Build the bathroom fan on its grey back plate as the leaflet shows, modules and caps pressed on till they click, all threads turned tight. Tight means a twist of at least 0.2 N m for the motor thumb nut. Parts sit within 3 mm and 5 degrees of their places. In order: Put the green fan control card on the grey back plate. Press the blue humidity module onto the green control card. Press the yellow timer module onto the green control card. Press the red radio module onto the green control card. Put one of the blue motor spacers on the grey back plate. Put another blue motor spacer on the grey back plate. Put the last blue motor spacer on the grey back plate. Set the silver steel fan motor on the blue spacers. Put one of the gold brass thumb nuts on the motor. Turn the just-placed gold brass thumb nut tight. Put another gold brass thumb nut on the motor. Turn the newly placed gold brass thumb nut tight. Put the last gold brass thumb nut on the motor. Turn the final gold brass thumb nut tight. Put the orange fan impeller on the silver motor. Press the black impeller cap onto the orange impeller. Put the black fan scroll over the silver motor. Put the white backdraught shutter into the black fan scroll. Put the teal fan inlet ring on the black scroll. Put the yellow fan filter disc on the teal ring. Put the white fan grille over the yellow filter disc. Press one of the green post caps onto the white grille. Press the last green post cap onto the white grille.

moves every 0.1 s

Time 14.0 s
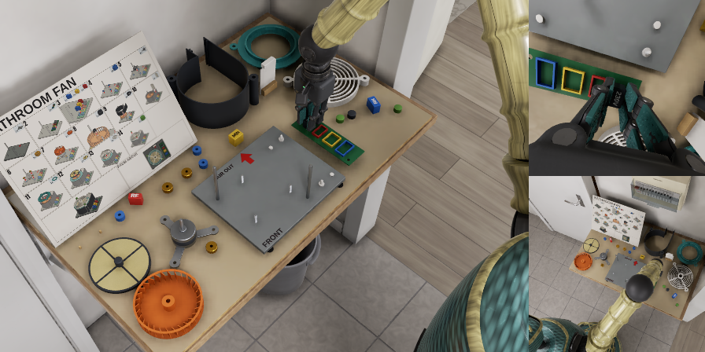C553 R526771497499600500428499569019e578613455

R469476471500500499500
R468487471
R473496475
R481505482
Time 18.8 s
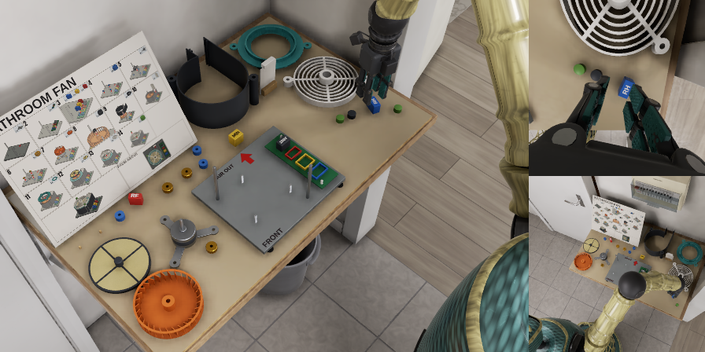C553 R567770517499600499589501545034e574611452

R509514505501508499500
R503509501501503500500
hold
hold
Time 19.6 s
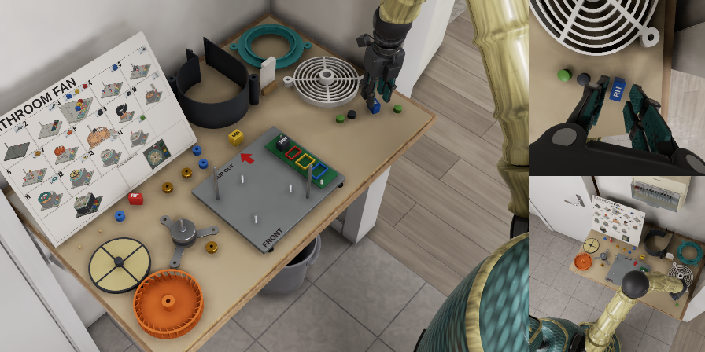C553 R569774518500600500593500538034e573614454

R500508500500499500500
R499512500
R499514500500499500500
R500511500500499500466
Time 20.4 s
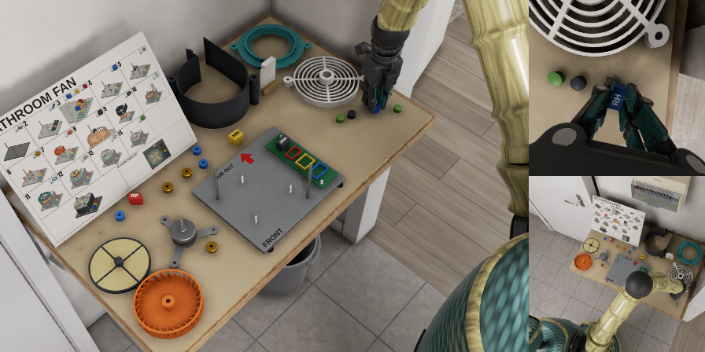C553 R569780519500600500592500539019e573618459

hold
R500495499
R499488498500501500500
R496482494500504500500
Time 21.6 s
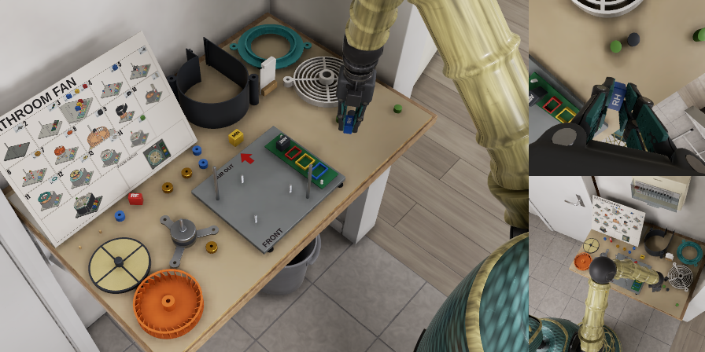C553 R548767488500600500597500476019e549607426

R470494458500524500500e466500451
R471494458499524500500e467503448
R471495459499524501500e471504449
R475498464499522501500e476505456
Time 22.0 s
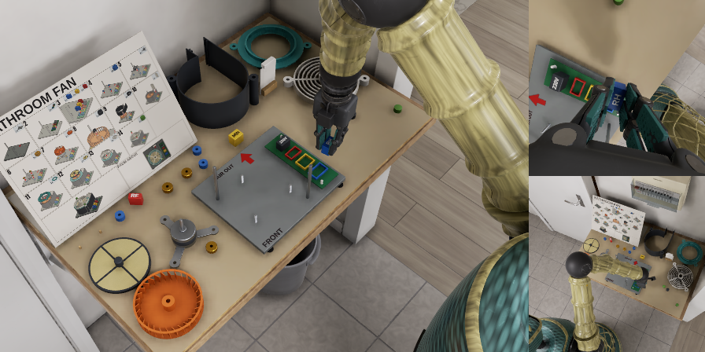C553 R535765470500600500582500443019e534608403

R480504471499517500500
R487510481499511500500
R494514491500506501500
R498512497
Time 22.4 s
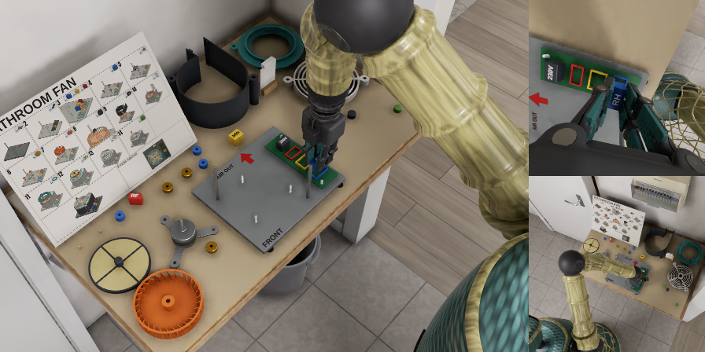C553 R530769463500600500572500431019e528611396

R500506499
R500501499500500500500
R499499499
hold
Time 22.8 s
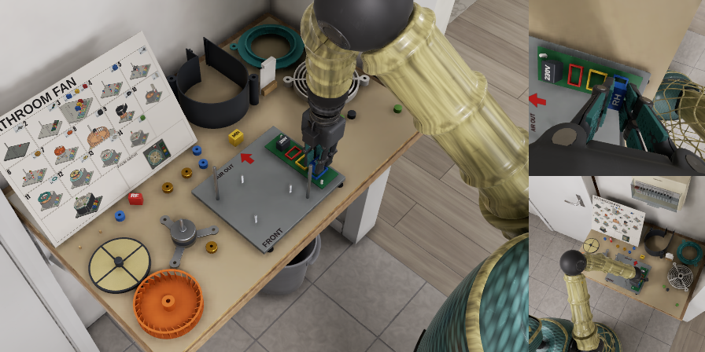C553 R530770463499600500572500431019e528611397

R501502501
R502507501
R502509500
R501507500
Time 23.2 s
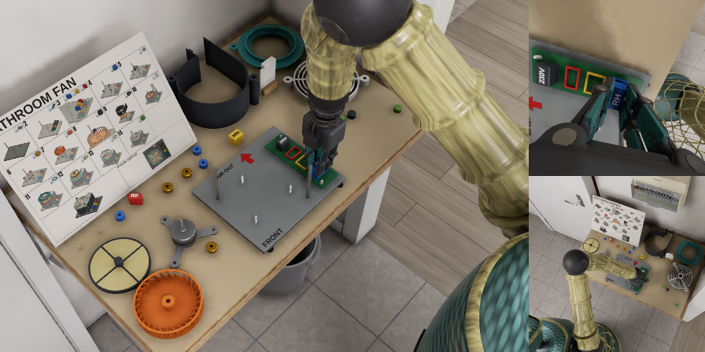C553 R531773463500600500572500431019e528612400

R500506500
R500507500500500499500
R500510500
R500513500
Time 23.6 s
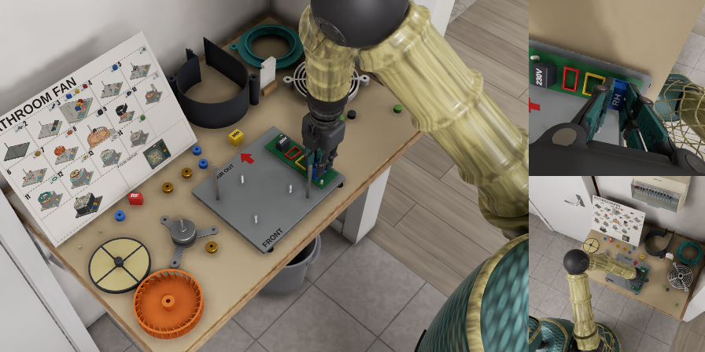C553 R531774463500600500572500431019e527613401

R500514500
R500515500
R500515500
hold
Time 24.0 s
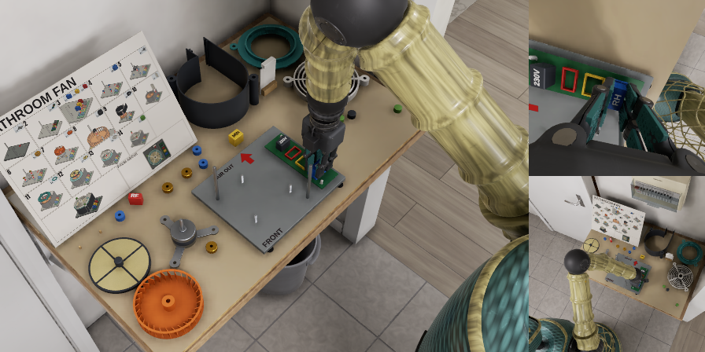C553 R531775463500600500572500431019e527614402

R500511500
R500504500
R500501500
R500500500
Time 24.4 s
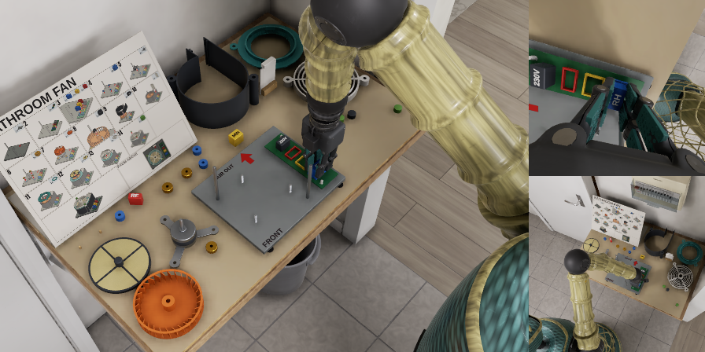C553 R531775463500600500572500431019e527613401

Re498501500
hold
hold
R500500500500500500510
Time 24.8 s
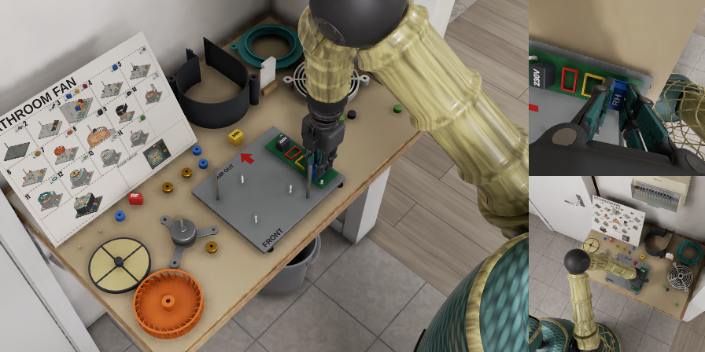C553 R531775463500600500572500431019e527614401

R500499500500500500506
hold
R500497499
R500491499
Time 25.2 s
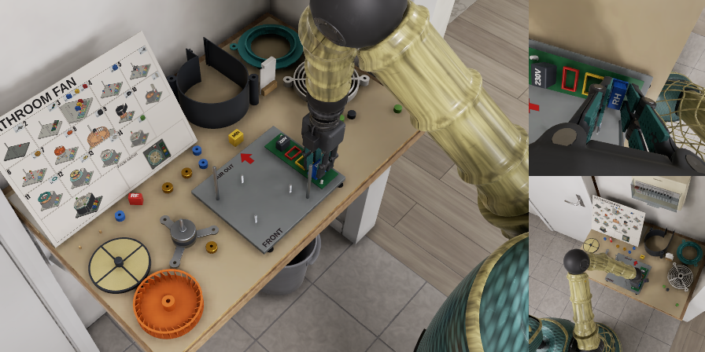C553 R531774463500600500572500431025e527613401

R499485500500500500513
R495479502
R489477506e504493485
R478483512e502497495
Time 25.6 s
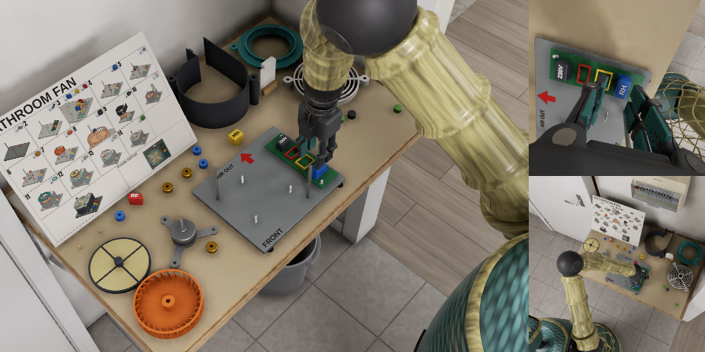C553 R527765465500600500572500431038e528610394

R467492519e492508500
R460498522e490512507
R456499523e492512513
R456497524500500501500e488515511
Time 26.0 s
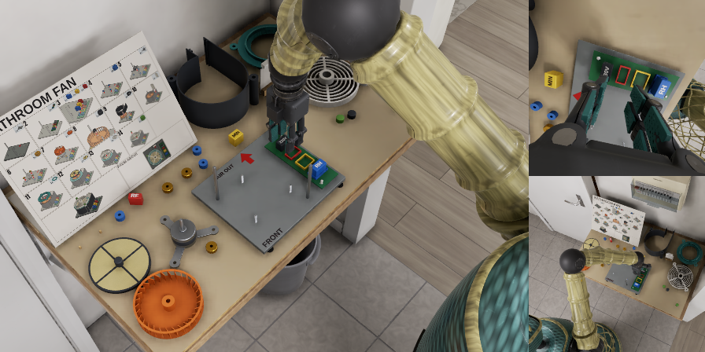C553 R509763475501600500572499431038e525614396

R457498524
R456499524
R456499524
R460501521
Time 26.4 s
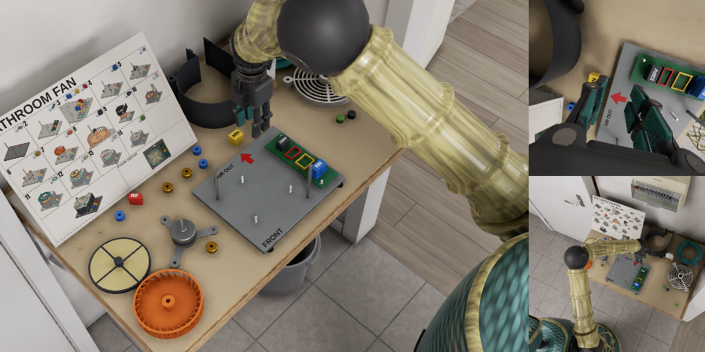C553 R490763486500600499572499431038e518623400

R467505518
R478514512
R487522507
R495523503e492515508
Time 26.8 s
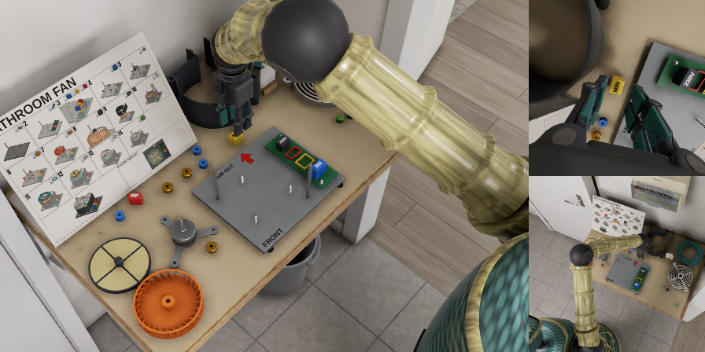C553 R481770491500600499572499431038e513632405

R499518500
R500509499
R500503499
hold
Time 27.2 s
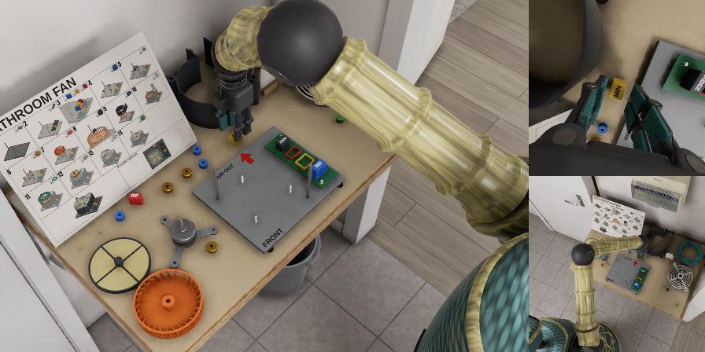C553 R481774491500600500572500431038e511635406

hold
R501505499
R501511499
R501515500
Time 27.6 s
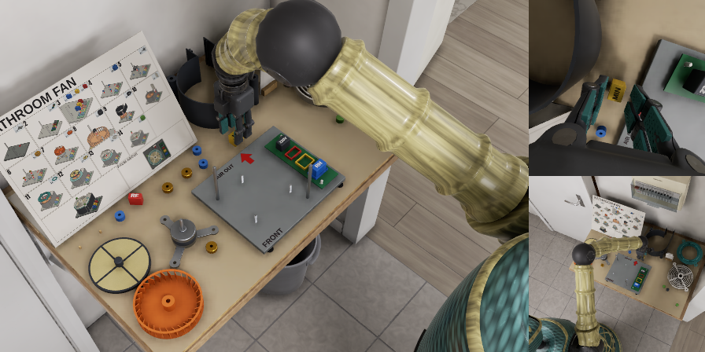C553 R482777490500600500572500431038e511636407

R500514500
R500508500
hold
hold
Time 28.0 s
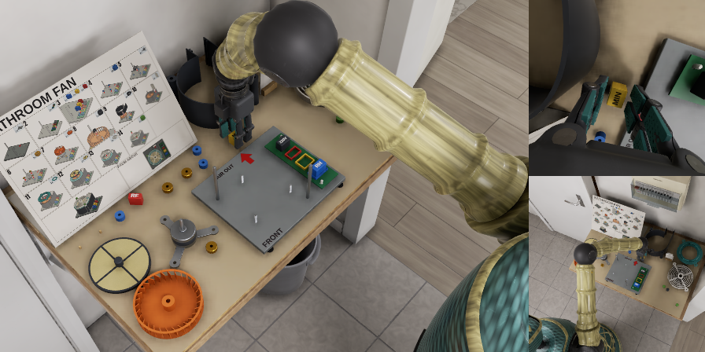C553 R482780490500600500572500431038e510638409

R500499500500500500462
hold
hold
R501500499
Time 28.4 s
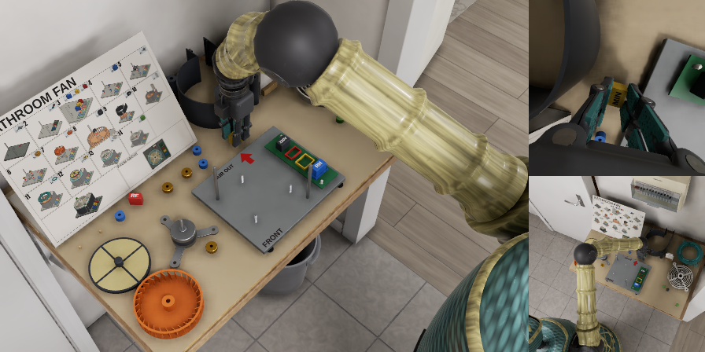C553 R482780490500600500572500431023e510638409

R501499499
R501492499
R502484498
R510475495
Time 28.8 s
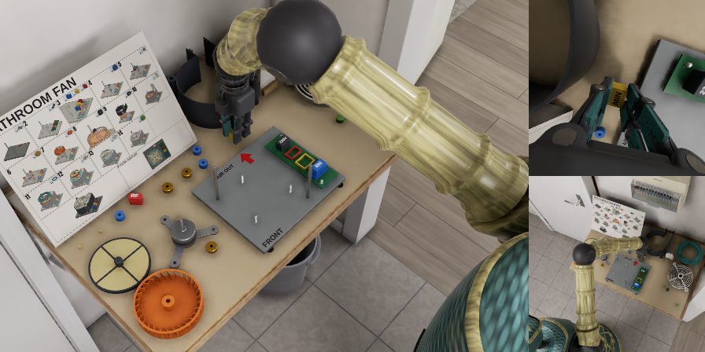C553 R483775490500600500572500431023e511636407

R520469490
R531470485e516471481
R538474481
R542482478
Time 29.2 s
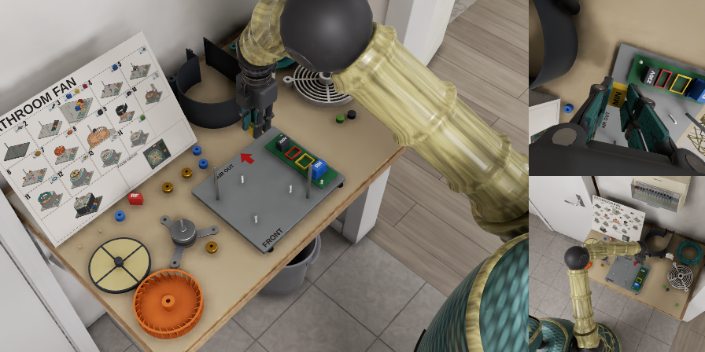C553 R497763483499600500572501431023e518623400

R545489477
R547496477
R545503478
R538511481
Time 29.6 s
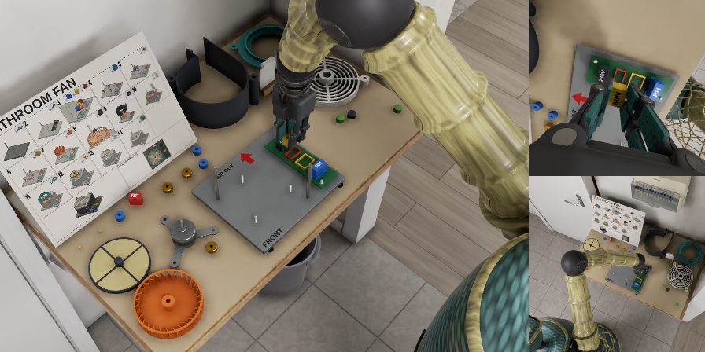C553 R516763473499600500572501431023e528612398

R530518485
R518520491
R508517496e497506511
R502510498
